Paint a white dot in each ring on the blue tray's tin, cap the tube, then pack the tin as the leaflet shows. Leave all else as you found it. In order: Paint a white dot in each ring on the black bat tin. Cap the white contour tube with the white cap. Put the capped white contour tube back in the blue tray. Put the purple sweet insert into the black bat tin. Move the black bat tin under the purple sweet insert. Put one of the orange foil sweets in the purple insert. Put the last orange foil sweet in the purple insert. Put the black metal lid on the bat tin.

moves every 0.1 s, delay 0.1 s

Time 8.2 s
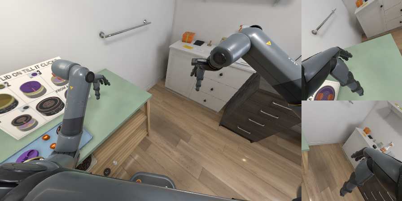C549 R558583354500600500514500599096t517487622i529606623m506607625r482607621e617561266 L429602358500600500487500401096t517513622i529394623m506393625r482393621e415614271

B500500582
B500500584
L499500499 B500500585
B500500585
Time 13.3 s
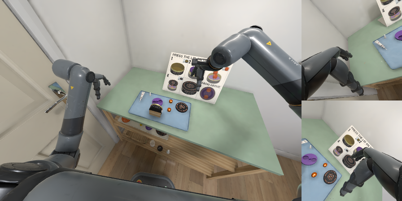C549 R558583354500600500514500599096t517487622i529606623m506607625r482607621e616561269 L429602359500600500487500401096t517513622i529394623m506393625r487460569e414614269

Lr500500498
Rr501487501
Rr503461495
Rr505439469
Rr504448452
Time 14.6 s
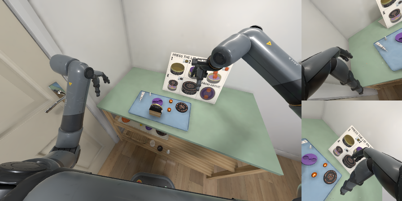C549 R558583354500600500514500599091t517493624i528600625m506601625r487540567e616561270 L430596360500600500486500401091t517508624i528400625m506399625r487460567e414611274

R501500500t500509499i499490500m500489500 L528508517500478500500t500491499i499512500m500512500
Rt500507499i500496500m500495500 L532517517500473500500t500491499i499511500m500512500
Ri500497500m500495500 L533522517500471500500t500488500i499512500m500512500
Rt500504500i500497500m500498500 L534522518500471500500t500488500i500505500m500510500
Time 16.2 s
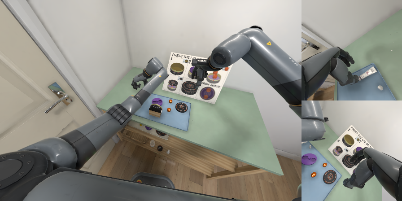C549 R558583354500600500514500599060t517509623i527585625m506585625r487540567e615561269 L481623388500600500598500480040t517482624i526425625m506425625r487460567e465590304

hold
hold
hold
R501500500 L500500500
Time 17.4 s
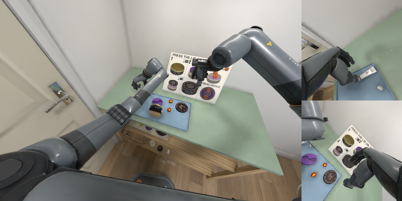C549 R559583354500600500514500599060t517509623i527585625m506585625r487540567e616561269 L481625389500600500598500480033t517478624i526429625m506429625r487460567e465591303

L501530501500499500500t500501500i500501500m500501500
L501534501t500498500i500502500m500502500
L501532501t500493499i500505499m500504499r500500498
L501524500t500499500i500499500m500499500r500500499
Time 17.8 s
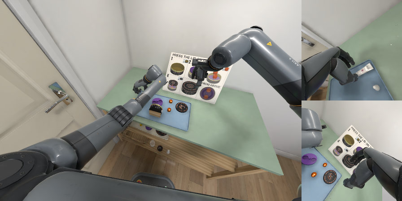C549 R559583354500600500514500599060t517509623i527585625m506585625r487540567e616561269 L481638389500600499598500481029t517476623i526431625m506431624r487460567e467592302

L501515500i500499500m500499500r500500501
L500511500m500498501r500500501e497500501
L500508500500499500500e496499501
hold
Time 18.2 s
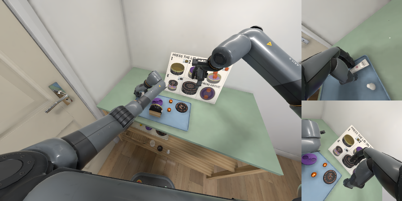C549 R559583354500600500514500599060t517509623i527585625m506585625r487540567e616561269 L481645389500600500598500480028t517475623i526431625m506431624r487460567e467591302

L499503499500500500500i500499500
hold
hold
L499501500m500499500
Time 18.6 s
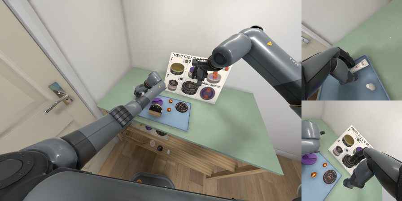C549 R559583354500600500514500599060t517509623i527585625m506585625r487540567e616561269 L481645389500600501598501481028t517476623i526431624m506431625r487460567e467591303

Lt500498500i500501500m500503500
Lt500496500i500504500m500505500
Lt500496500
Lt500496500i500504500m500505500
Lt500496500i500505500m500505500
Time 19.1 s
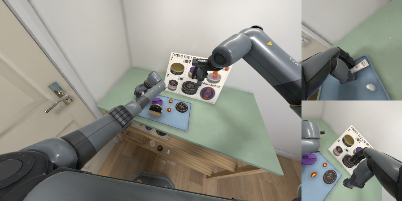C549 R559583354500600500514500599060t517509623i527585625m506585625r487540567e616561269 L481645389500600500598500481023t517473623i525432625m506435625r487460567e467591303

L501501499m500505500
Lt500501500i499506500m500503500
Li499506500m500500499
Li499507499
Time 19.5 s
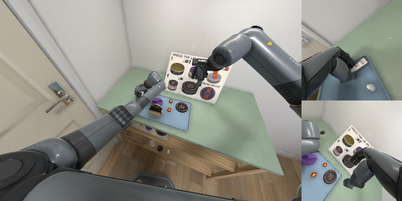C549 R559583354500600500514500599060t517509623i527585625m506585625r487540567e616561269 L481645389500600500598501481018t517471624i525435625m506439625r487460567e467591303

Li499509499
Li499507499
Lt500495499i500504499m500501500
Lt500492498i500505498m500503499r500500497
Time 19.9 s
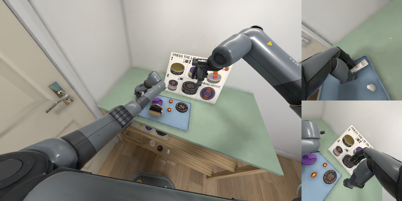C549 R559583354500600500514500599060t517509623i527585625m506585625r487540567e616561269 L481645389499600501598501481018t517473624i525438626m506438624r487460567e467591303

hold
Lr500500497
Lt501494499i499506498r500500497
Lr500500497
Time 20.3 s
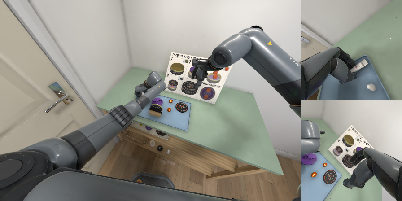C549 R559583354500600500514500599060t517509623i527585625m506585625r487540567e616561269 L481645389500600500598501481016t517471623i525438626m506439624r487460564e467591303

L501500500r500500497
L501494500
L501486499500501499500r500499498
L501480496501504495500
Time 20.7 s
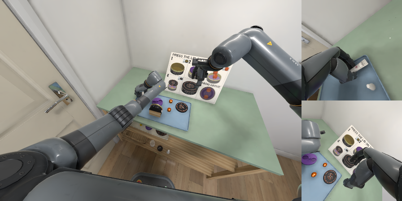C549 R559583354500600500514500599060t517509623i527585625m506585625r487540567e616561269 L481644389500600500598500481016t517471623i525438625m506439624r487460560e467591302

L502477492503509490500
L503479488505513484500
L504483485506516481500
R499500500 L505485484507518479500e465527477
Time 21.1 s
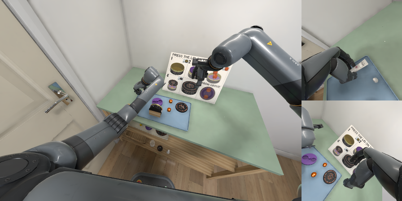C549 R559583354500600500514500599060t517509623i527585625m506585625r487540567e616561269 L483635386515599503594487469016t517471623i525439625m506439624r487459559e459601297

Rt500503500i500498500m500497500 L506486484507518479500e456519482
Rt500509500i499492500m500492500 L507486484507519479500e456514483
R496502498500501500500t500512500i499488500m500488500 L508486484506519479500e467512481
R480513486499507498500t500504500i500499500m500498500 L509486484506519479500
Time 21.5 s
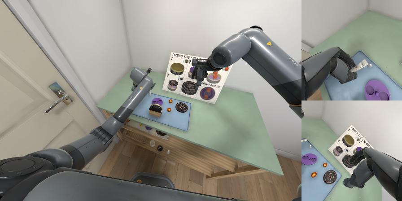C549 R558583354500600500514500599055t517511623i527583625m506582625r487540567e616561269 L487629379546589505574465442016t517471623i525439625m506439624r487459559e442611287

R463525475497514497500t501513498i500495499m500494498r500500498 L509486485506518478500
R454530470497517496500t500501500i500497500m500497500r500500501 L508487486506518478500
R453531471497516496500t500499500i500498500m500499500r500500501e475503530 L507487486507519478500
R462534476498513497500t500507499i500495499m500495499r500500499e478493526 L508487486507519478500
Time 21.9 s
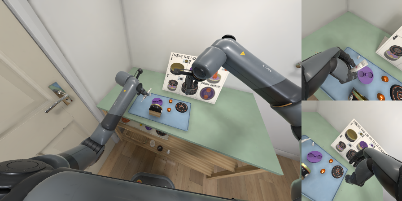C549 R545592345503600497531502595036t518523623i526575624m506574624r487540566e610564277 L491622371572570495541453422016t517471623i525439625m506439624r487459559e435616277

R474537482499510498500t499500500i500499500m500499500r500500499e483491519 L510487486506518478500
R489540490499505499500t500505500i500496500m500497500e491501508 L511488486506518479500t502494499r500499499
R498543497t500496501i500501501m500502501r500500501 L511488486507519479500
R501545500t500497501 L511488486506519478500
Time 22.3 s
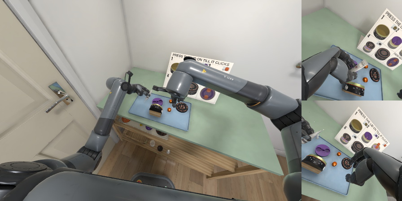C549 R533611337506600494545503589032t517524623i526572625m506572624r487540566e603564284 L497615363587542476496456410016t517471623i525439625m506439624r487458559e434620270

R500543500 L511487487506518478500e497499501
R499536499 L510487487506518478500e493497505
R499525500 L509488487506519478500
R500513500 L510487487506519478500e503496512
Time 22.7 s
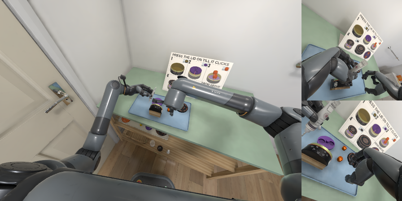C549 R533627337506600493545503589036t517521624i526573625m506573624r487540567e602569283 L501610357588520456463469412016t517471624i525439625m506440624r487458558e432619270

L511488487506518479500e502494514
R500500500 L510492488506516482500e507495513
L509498490505513485500e506495513
L505506495502508491500e498495509
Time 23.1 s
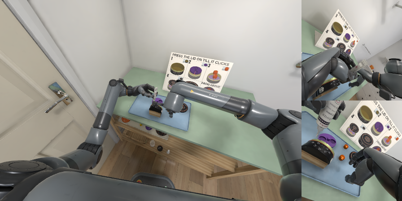C549 R533630337506600494545503589036t517521624i526573625m506573624r487540567e601571283 L505604350576500435435493424016t517471624i525439625m506440624r487458558e434617275

L501512499e496497504
L500510500
hold
hold
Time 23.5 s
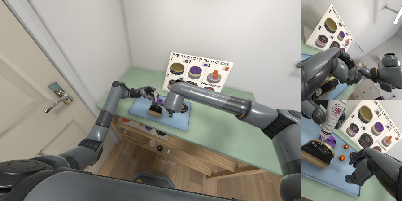C549 R533630337506600494545503589036t517521624i526573625m506573624r487540567e601571283 L506608349571495429429500429016t517471624i525439625m506440624r487458558e434616278

hold
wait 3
R499499499
hold
R500500500
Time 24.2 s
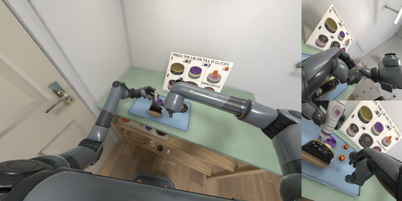C549 R533630337506600494545503589036t517521624i526573625m506573624r487540567e601571283 L506608349571495430429500429016t517471624i525439625m506440624r487458558e434616278

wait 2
L500501499
L500502498
L501503497
L501503497
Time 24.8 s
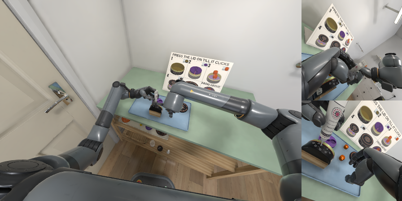C549 R533630337506600494545503589036t517521624i526573625m506573624r487540567e601571283 L506608348571495430429500429016t517471624i525439625m506440624r487458558e434616277

L501503498
L500503499
L500503500
hold
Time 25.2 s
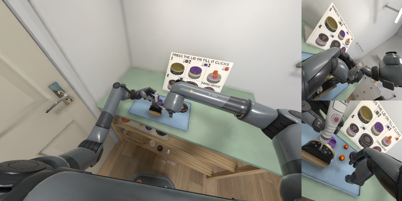C549 R533630337506600494545503589036t517521624i526573625m506573624r487540567e601571283 L506610348571495430429500429016t517471624i525439625m506440624r487458558e434617277

hold
L500501499
hold
L500501500
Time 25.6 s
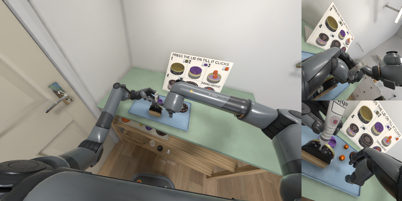C549 R533630337506600494545503589036t517521624i526573625m506573624r487540567e601571283 L506611348571495430429500429016t517471624i525439625m506440624r487458558e434617277

hold
L500501500
Lt501493498i500504499
hold
L500501500
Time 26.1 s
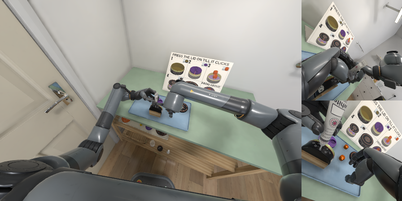C549 R533630337506600494545503589036t517521624i526573625m506573624r487540567e601571283 L506611348571495430429499429016t517471623i525439625m506440624r487458558e434617277

hold
L500501500
hold
L500501499
L500500500
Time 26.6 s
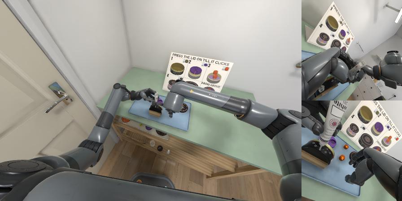C549 R533630337506600494545503589036t517521624i526573625m506573624r487540567e601571283 L506611348571495430429500429015t517471623i525438625m506439624r487458558e434617277

hold
hold
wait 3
L500496499
L500493499
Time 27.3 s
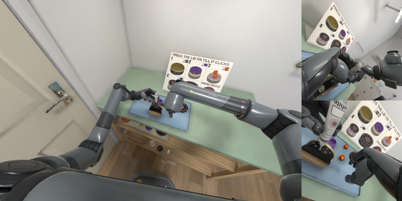C549 R533630337506600494545503589036t517521624i526573625m506573624r487540567e601571283 L506611348571495430429500429015t518471623i525438625m506439624r487458558e434617277

L500495500
hold
hold
hold
L500500500t501491498i500506498m500504499
